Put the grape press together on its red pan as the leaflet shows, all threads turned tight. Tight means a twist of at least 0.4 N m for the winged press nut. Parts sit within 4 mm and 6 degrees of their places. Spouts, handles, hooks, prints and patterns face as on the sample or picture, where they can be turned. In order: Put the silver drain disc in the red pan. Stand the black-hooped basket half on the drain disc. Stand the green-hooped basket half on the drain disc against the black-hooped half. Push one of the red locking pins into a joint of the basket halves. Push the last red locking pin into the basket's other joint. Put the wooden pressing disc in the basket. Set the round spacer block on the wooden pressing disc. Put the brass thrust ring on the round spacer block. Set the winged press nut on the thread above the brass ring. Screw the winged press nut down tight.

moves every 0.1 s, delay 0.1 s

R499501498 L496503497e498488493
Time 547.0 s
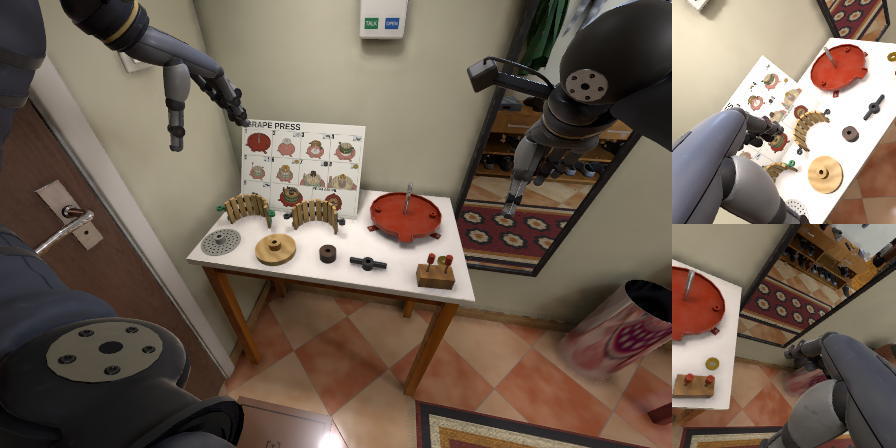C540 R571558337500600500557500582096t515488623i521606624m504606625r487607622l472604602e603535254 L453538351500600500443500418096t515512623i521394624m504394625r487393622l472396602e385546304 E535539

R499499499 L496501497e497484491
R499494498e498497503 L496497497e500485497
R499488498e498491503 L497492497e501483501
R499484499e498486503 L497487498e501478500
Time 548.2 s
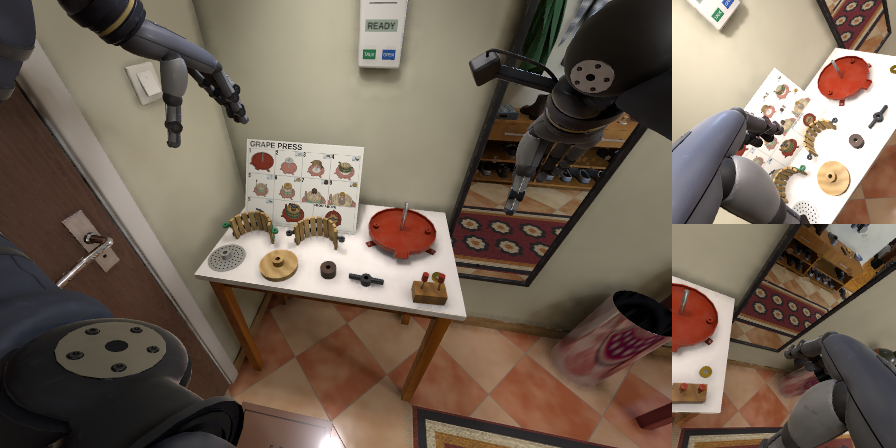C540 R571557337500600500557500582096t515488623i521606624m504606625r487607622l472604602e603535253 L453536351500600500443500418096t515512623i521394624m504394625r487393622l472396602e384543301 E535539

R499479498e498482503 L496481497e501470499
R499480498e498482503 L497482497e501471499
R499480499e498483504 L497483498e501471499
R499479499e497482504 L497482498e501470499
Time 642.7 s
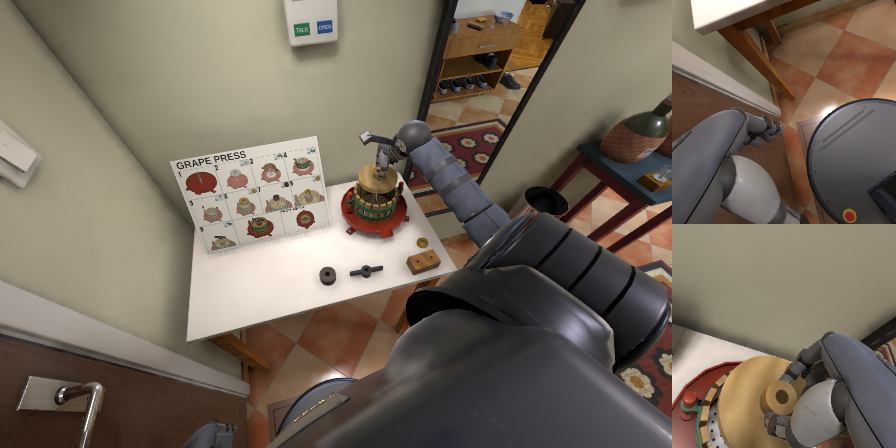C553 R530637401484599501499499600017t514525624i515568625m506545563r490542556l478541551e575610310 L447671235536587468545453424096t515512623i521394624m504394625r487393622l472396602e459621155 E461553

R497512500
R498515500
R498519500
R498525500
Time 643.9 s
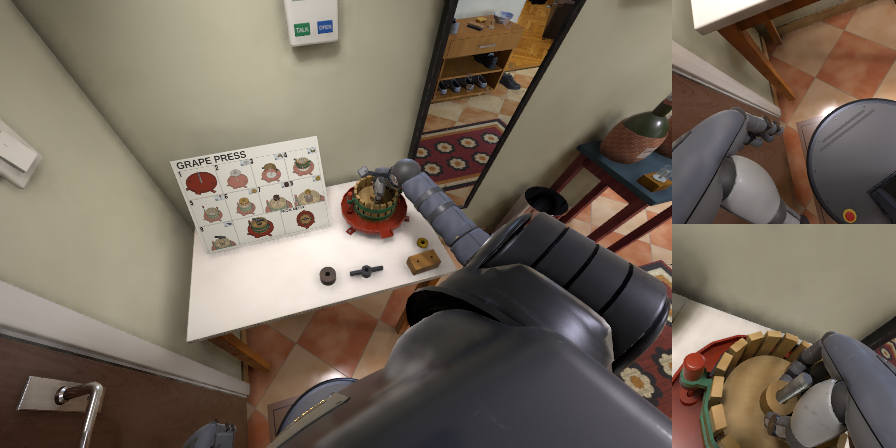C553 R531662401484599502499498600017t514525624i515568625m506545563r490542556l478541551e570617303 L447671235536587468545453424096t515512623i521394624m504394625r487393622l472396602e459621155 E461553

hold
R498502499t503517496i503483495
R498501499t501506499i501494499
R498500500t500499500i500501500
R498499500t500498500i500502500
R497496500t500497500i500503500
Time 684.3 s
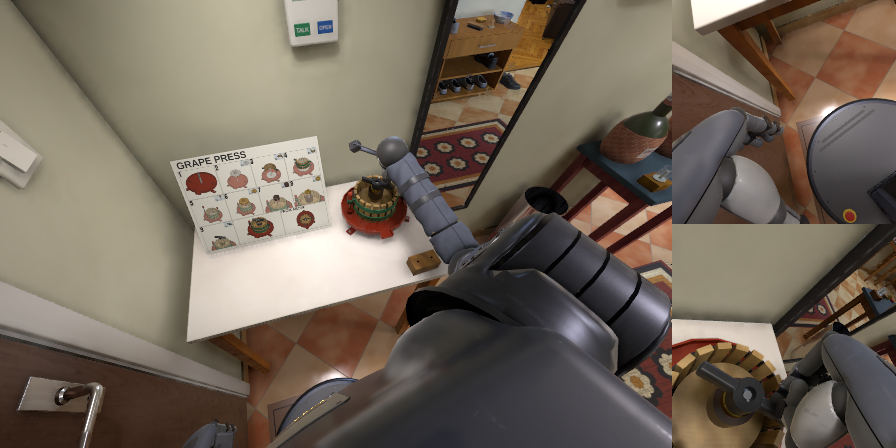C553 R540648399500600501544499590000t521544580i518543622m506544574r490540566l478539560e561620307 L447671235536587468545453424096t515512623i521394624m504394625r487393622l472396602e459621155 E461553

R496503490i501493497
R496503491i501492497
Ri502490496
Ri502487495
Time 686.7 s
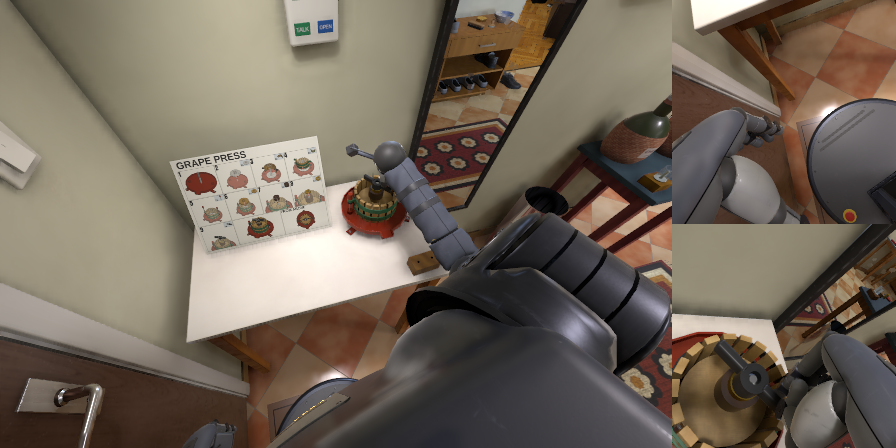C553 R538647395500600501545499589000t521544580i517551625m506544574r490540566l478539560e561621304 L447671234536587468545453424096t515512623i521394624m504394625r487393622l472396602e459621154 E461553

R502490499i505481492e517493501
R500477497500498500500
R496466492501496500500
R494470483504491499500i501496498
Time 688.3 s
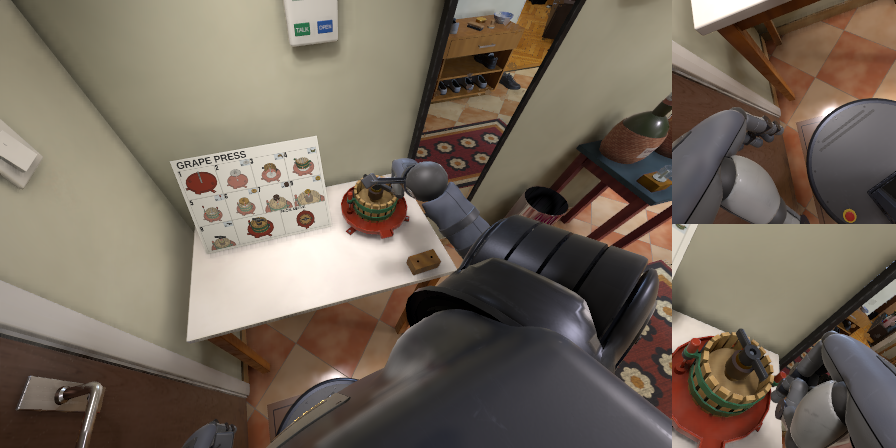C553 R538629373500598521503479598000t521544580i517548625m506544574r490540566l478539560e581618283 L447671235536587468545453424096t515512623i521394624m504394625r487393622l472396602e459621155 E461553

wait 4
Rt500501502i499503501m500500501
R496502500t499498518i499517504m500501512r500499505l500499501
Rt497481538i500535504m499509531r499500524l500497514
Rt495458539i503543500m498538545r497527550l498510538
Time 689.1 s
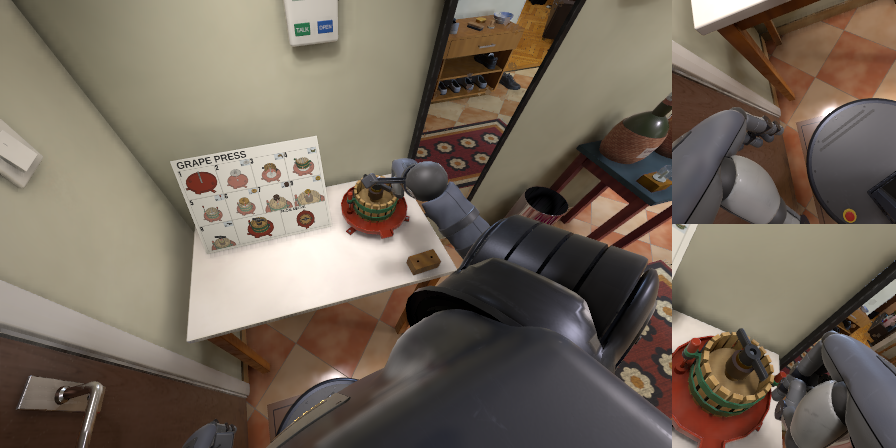C553 R538629373500598521503479598000t521544586i517554626m506543578r490540567l478539560e581618283 L447671235536587468545453424096t515512623i521394624m504394625r487393622l472396602e459621155 E461553

Rt495449522i504537496m498559535r497555549l494544545
Ri502522496m499550516r498563526l494565525
Ri502515496l497547504
Rt500494498m500508499r500517497l499524493
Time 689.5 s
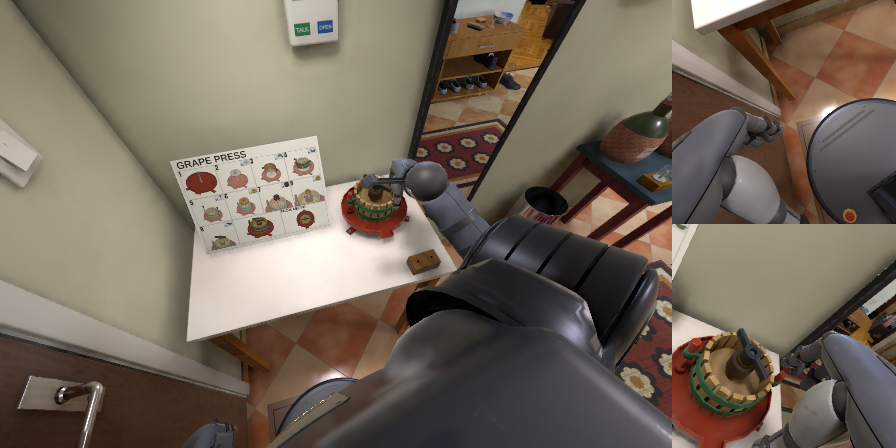C553 R538629373500598521503479598088t515494624i520597627m504598626r487590624l473579610e581618283 L447671235536587468545453424096t515512623i521394624m504394625r487393622l472396602e459621155 E461553

Rt500497499l500509496
hold
hold
hold
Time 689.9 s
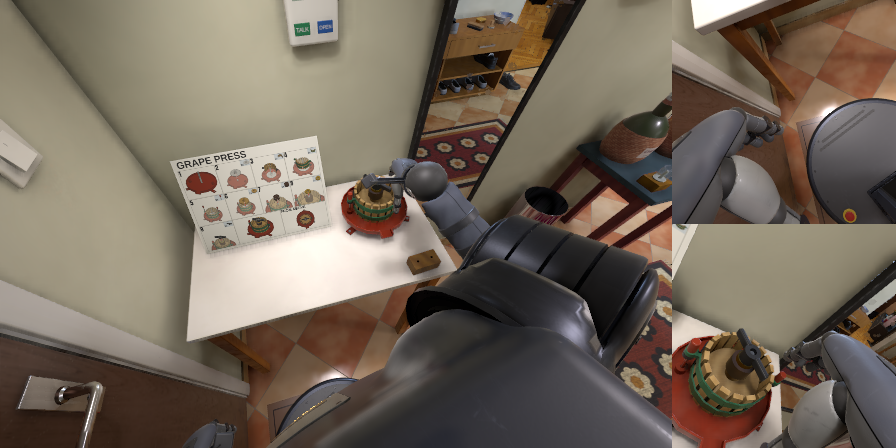C553 R538629373500598521503479598096t515488623i521603625m504606625r487607621l472603603e581618283 L447671235536587468545453424096t515512623i521394624m504394625r487393622l472396602e459621155 E461553

hold
hold
hold
hold
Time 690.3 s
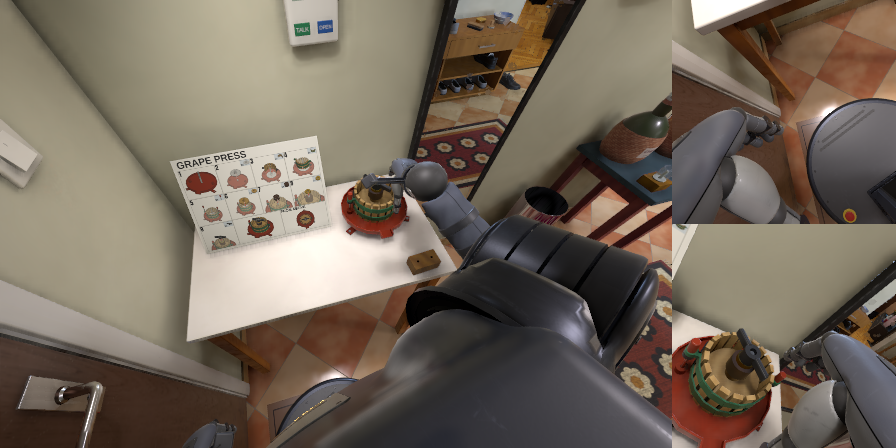C553 R538629373500598521503479598096t515488623i521603625m504606625r487607621l472603603e581618283 L447671235536587468545453424096t515512623i521394624m504394625r487393622l472396602e459621155 E461553

hold
hold
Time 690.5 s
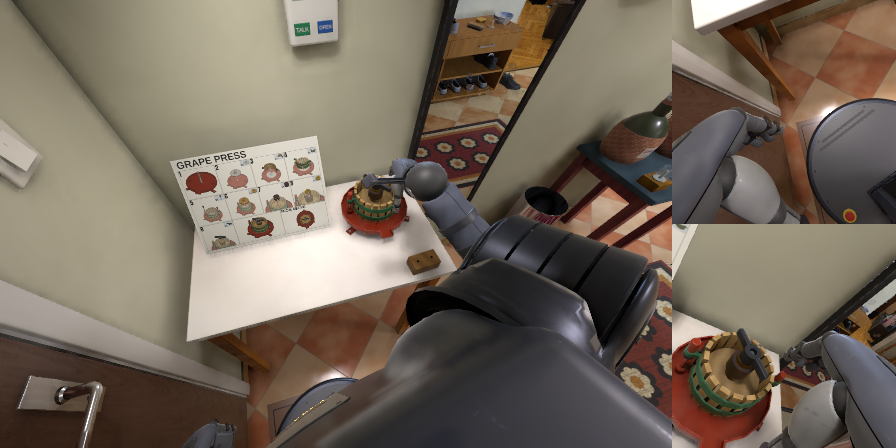C553 R538629373500598521503479598096t515488623i521603625m504606625r487607621l472603603e581618283 L447671235536587468545453424096t515512623i521394624m504394625r487393622l472396602e459621155 E461553

hold
hold
hold
hold
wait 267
done
